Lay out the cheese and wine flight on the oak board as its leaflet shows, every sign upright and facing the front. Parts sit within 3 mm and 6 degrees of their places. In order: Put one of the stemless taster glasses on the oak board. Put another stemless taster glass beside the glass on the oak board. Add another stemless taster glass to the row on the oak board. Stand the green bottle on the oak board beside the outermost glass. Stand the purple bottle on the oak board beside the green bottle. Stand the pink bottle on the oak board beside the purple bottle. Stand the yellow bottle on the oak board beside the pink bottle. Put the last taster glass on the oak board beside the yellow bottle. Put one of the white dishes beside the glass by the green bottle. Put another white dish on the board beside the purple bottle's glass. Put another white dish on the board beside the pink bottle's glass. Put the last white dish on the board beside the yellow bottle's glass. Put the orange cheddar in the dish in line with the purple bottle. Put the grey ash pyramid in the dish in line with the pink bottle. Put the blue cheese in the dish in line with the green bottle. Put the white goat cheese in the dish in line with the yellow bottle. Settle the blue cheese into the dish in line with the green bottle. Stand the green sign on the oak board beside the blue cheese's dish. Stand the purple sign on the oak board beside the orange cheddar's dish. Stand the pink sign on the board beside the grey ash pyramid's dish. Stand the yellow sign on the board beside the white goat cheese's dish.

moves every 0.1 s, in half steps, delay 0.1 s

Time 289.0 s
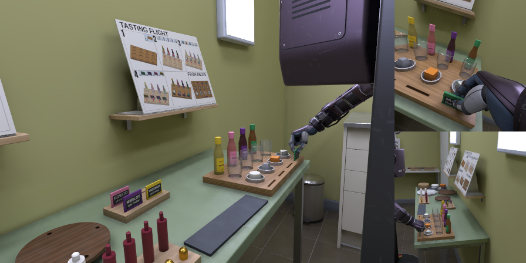C510 R595571495472591470421496561000t512532604i520544605m506545605r492536547l482535543e637498441

Rt501508497i499496498m499496498
R499500499t500501500i500501500m500500501
Rt500498500i500503500m500503500
Rt500496500i500504500m500504500
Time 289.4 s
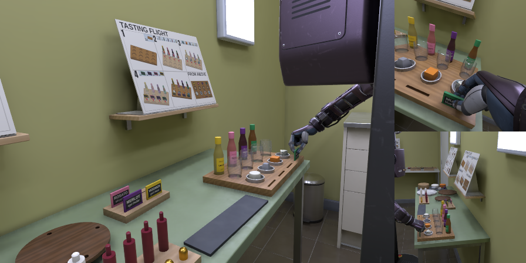C510 R595571495472591470421496561003t512530604i520546605m506546606r492536547l482535543e636498441

R500492500t500493500i501508500m500509499r500500501l500500501
R503478506t500493500i500508500m500508500r500497503l501498503
R506464508t500497500m500505500r500498505l500499503
R503460506r500499503l500499505
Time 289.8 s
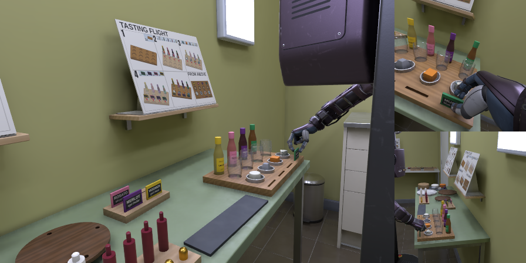C510 R595568496472591470421496561018t512524604i520554605m506555605r492534550l482534545e637496442

R493462490r500500502l500499504
R475468465t500500501r500500502
R462476441l501499502
R451484427r500500502
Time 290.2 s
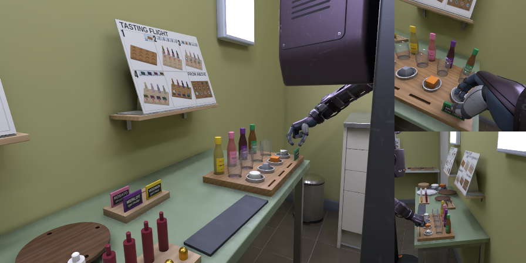C510 R592562491472591470421496561018t512524605i520555605m506555605r492534553l482533549e644490439

R455494434r500500502
R468500452
R483504475r500500502
hold
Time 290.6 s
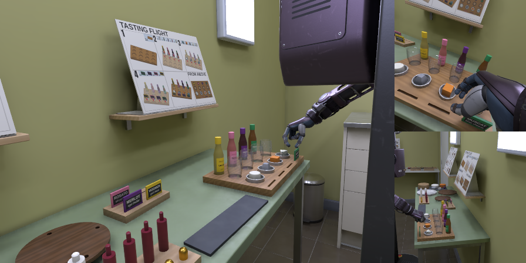C510 R585561481472591470421496561018t512524605i520555605m506555605r492534555l482532550e648487436

hold
hold
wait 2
B498503500
B494513500
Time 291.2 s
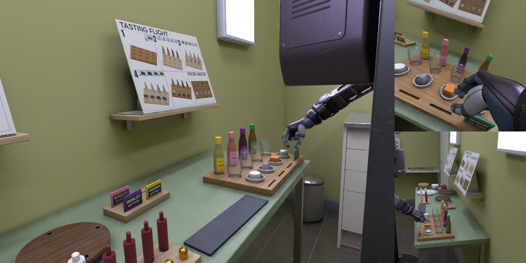C510 R585562481472591470421496561018t512524605i520555605m506555605r492534556l482532550e647487436

B488526500
B482539500
B477548501
B474553501
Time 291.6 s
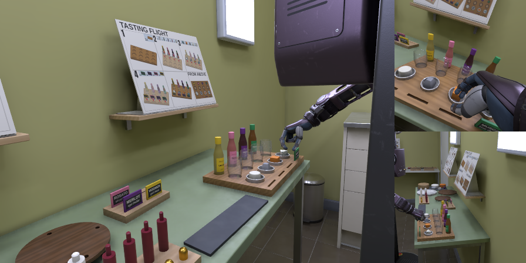C510 R577562471472591469421496561018t512524605i520555605m506555605r492534556l482532550e638487423

B474554500
B476550500
B480543500
B484533501
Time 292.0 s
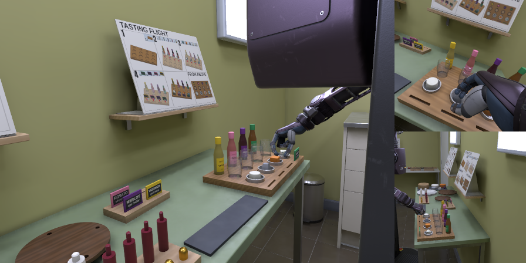C510 R563561450472591470421496561018t512524605i520555605m506555605r492534556l482532550e625487403

B491520500
hold
hold
hold
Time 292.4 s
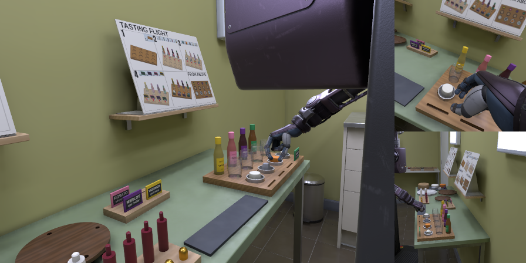C510 R559561443472591470421496561018t512524605i520555605m506555605r492534556l482532550e621487399

hold
hold
hold
hold
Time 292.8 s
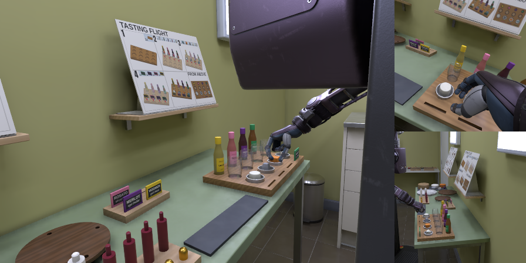C510 R559561444472591470421496561018t512524605i520555605m506555605r492534556l482532550e621487399

hold
hold
hold
hold
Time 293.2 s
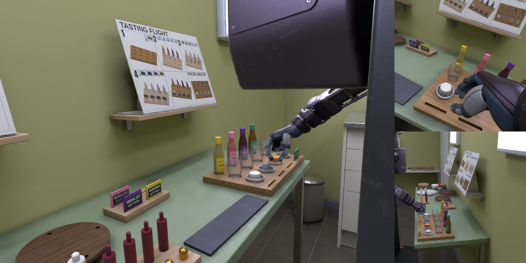C510 R559562444472591470421496561018t512524605i520555605m506555605r492534556l482532550e621487399

R474496489503500497500t500498500i500502501m500502501
R447496479504500496500
R418498467507498493500
R398500462508498491500
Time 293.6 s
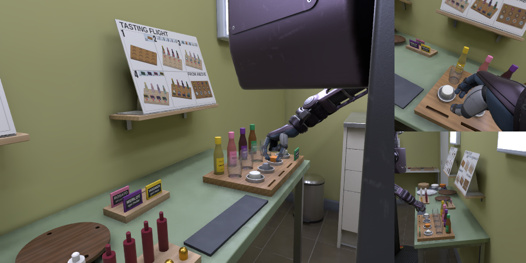C510 R551561441474592472420497561022t512522605i520557606m506556606r492534556l482532550e620487400

R386500456508498491500
R383498453510498493500
R386498453510496493500
R386498456511498491500
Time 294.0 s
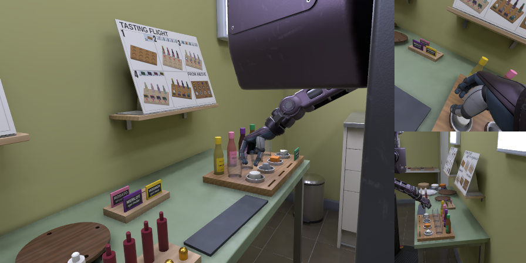C510 R532562433479595476419497559022t512522605i520557606m506556606r492534556l482532550e611490407

R386500456511500491500
R385500458511500491500
R386502456511498491500
R389502456511498491500e407548515
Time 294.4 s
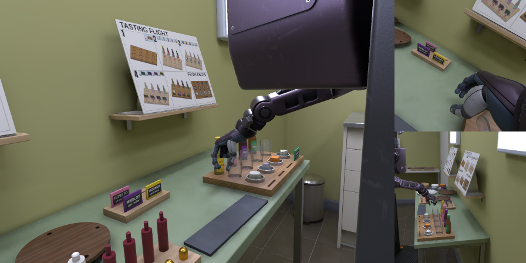C510 R507562424486598483418498557022t512522605i520557606m506556606r492534556l482532550e596501411

R388500455510498493500e398542513
R386500456510498493500e391538508
R388500455511498491500e385534500
R388500455511498491500e381528493
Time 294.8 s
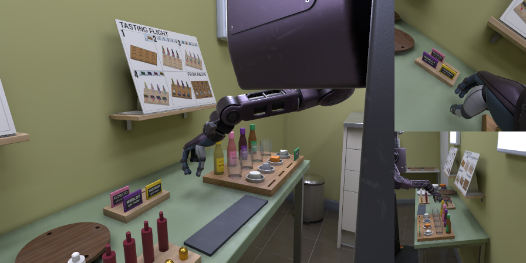C510 R488562417491599489417499556022t512522605i520557606m506556606r492534556l482532550e575509412

R388500455511498491500e378522485
R389502456511498491500e379516477
R392502456510498493500e382508472
R400502459510498493500e392504467
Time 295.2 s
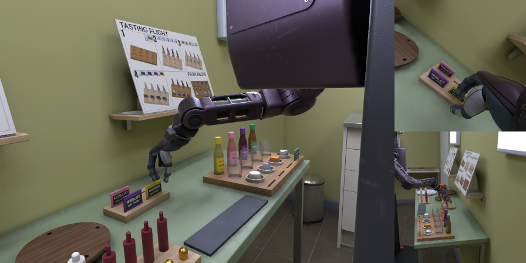C510 R466563409497600496416500555022t512522605i520557606m506556606r492534556l482532550e551512408

R426508467e419502471
R454512478506500497500
R481510490503500500500
hold
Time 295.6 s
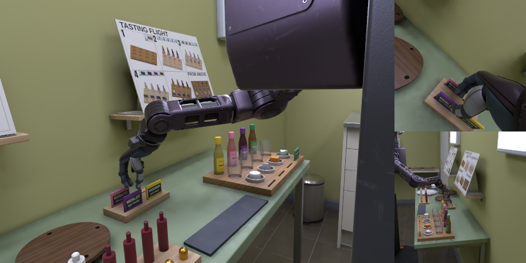C510 R453565404501600500416501555022t512522605i520557606m506556606r492534556l482532550e539512404

R500500500
hold
hold
hold
hold
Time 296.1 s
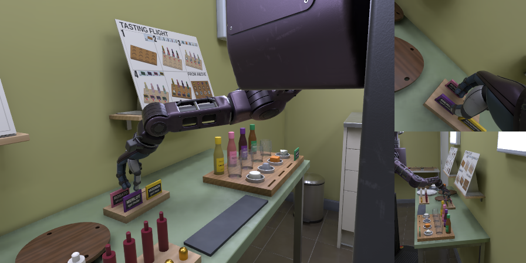C510 R453565404500600500416500554022t512522605i520557606m506556606r492534556l482532550e539512404

R501514499
R501528499
R500534497
R500528497
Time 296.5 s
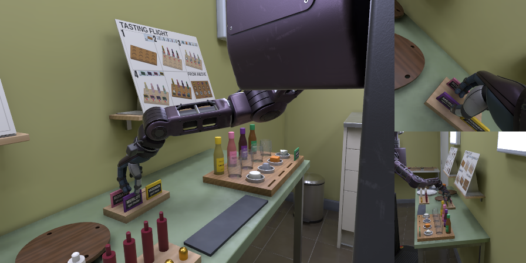C510 R453570404500600500416500554022t512522605i520557606m506556606r492534556l482532550e539514402

R500516497
R500506497
hold
hold
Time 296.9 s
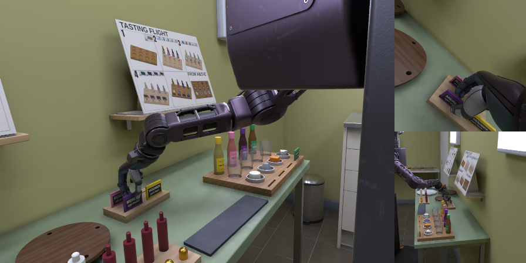C510 R453571404500600500416500554022t512522605i520557606m506556606r492534556l482532550e539515401

hold
Rt501507500i500493500m500494500
hold
Ri500493499m499493499
Rt500506499i500493499m499493499
Rt500505500i500494500m500494500
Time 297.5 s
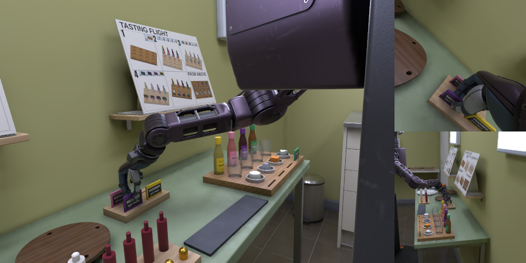C510 R453571404500600500416500554009t513529605i520549605m505550605r492534556l482532550e539515401

Rt500505500i500495500m500495500
Rt500499500i500496500
Rt500507497i499497498m500497498r500500499
Rt501514494i498494497m500495496r500500498l500501498
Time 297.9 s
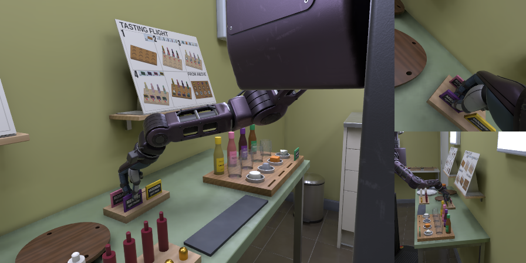C510 R453571404500600500416500554003t513530605i520545606m505545606r492534556l482532550e539515401

Rt502520492i498493497m499493496r500500497l501500498
Ri498492497l501500498
Rt502517493r500500498l501500498
Ri498491496m500492496r500500498l500500498
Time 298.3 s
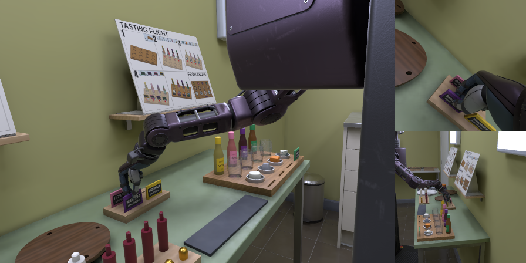C510 R453571404500600500416500554000t513533604i520545606m504545605r492534552l483533547e539515401

Rr500500498l500500498
hold
R499496499r500500498l500500498
R500486497
R503472500
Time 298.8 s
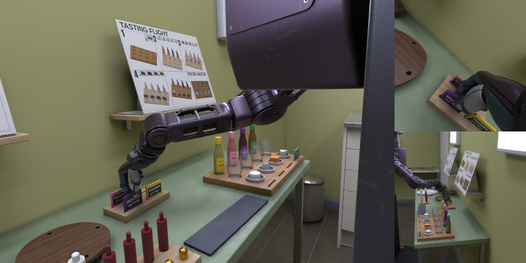C510 R453571404500600500416500554000t513533604i520545605m506545605r492533550l483533545e539515402

R520462505r499501498l500501499
R540458514501500499500
R567462523
R587468531501500499500e583480541
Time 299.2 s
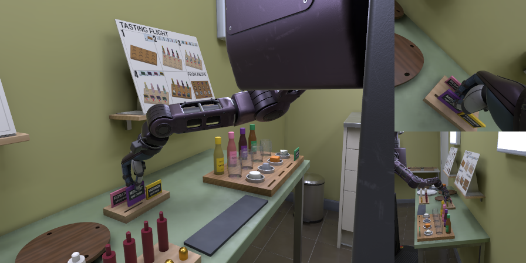C510 R458564406500600501416500554000t513533604i520545605m506545605r491534548l482534544e546513407

R604472537501500499500e598476540
R611476538503500497500e607474534
R612480540e611474524
R612482540503500497500e611470516
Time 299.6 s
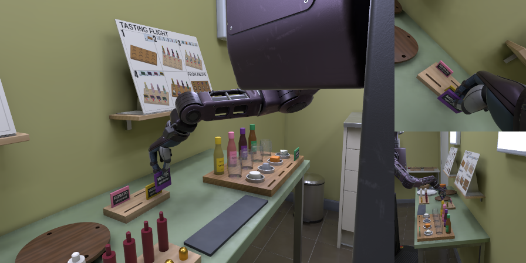C510 R478559413501600502416500554000t513533604i520545605m506545605r491534548l482534544e567508413

R612484540e612464508
R611484538503502497500e610460501
R609484540
R612482540
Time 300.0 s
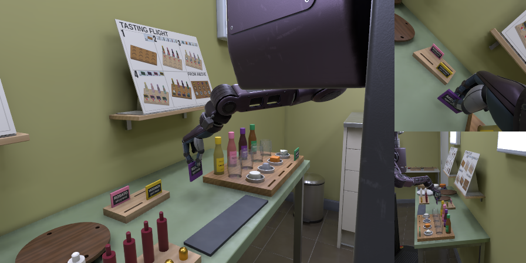C510 R500555421502600504417499555000t513533604i520545605m506545605r491534548l482534544e588501414

R611482538501500499500
R609484540503500497500
R608486541
R609488545503502497500
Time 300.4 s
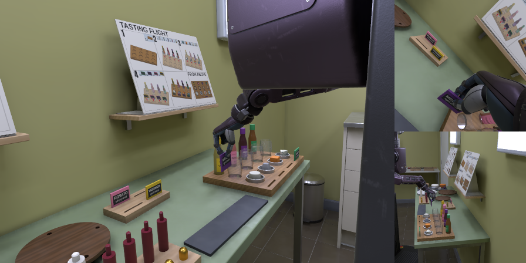C510 R522552430503600505417500555000t513533604i520545605m506545605r491534548l482534544e608490409

R607492548
R607498554503500497500
R603504561
R598510565503500497500
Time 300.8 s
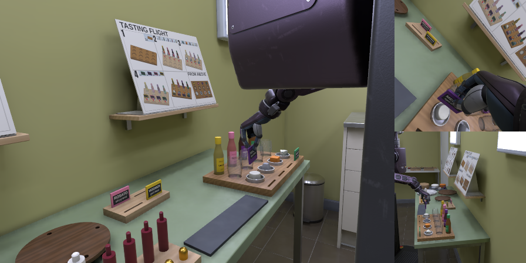C510 R546551441504600507417500555000t513533604i520545605m506545605r491534548l482534544e620481402

R593518571503502497500
R587524574
R582530580503502497500
R576534582
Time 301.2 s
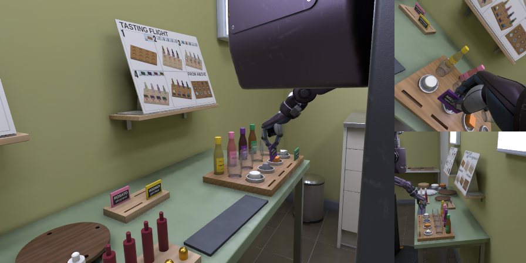C510 R562555454505600508417500556000t513533604i520545605m506545605r491534548l482534544e623479400

R572536581504500499500t503516493r500501499l500501499
R569536576504500499500
R553532557e472530517
R534526536
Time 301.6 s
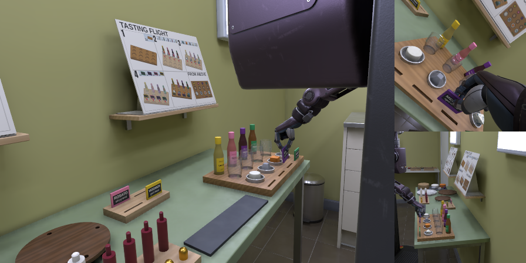C510 R577562470506599509418500557000t513533604i520545605m506545605r491535547l482535543e618485403

R514516517
hold
hold
R499498499501500499500
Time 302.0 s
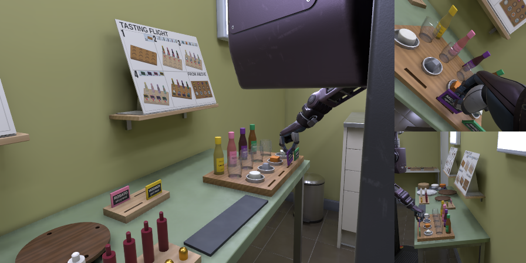C510 R580565473506599510417500556000t513533604i520545605m506545605r491535547l482535543e616487404

hold
R499498499
hold
hold
hold
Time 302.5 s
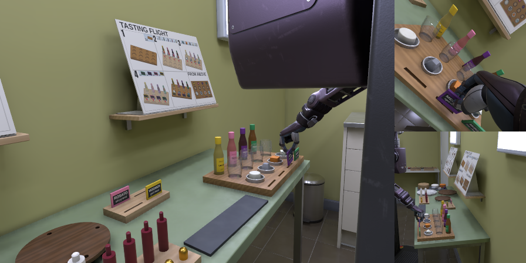C510 R580565473507599510417500556000t513533604i520545605m506545605r491535547l482535543e616487404

hold
hold
R497496500
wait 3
R500502497504500507500
R501506496509500514500
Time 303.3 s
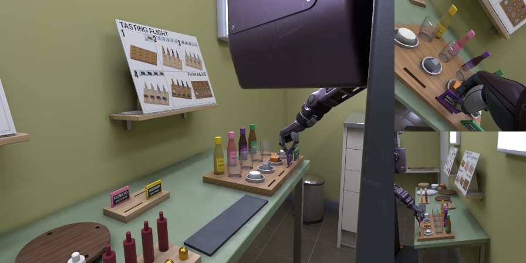C510 R580565474507599510417500556000t513533604i520545605m506545605r491535547l482535543e616487404

R503508497
R501506499
R499504499501500501500
R497506497
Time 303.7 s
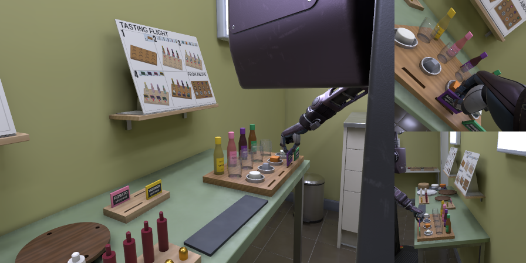C510 R580566474501599514418493556000t513533604i520545605m506545605r491535547l482535543e616489403

R497504497
R497504497t503516494m499491495r500501500
hold
hold
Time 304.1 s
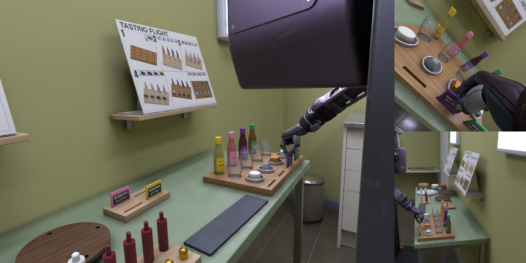C510 R580568474500599514418492556000t513532604i520545605m506545605r492535547l482535543e616490403

hold
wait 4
R497502500494500500500
R497504500490500502500
R499506501487500504500
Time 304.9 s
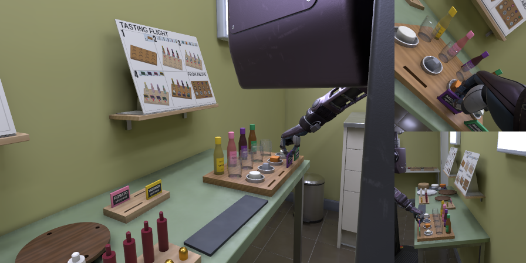C510 R580568474500599512418493556000t514532604i520545605m506545605r492536547l482535543e615491403

R500504503489500506500
R500504503489500506500
R501504504492500506500
R501504501
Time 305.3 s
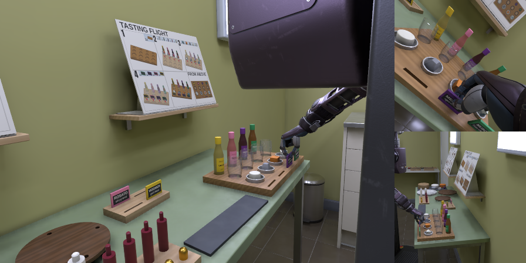C510 R580569474496600504418495557000t514532604i520545605m506545605r492536547l482535543e611494405

R500506500
hold
hold
R500498497
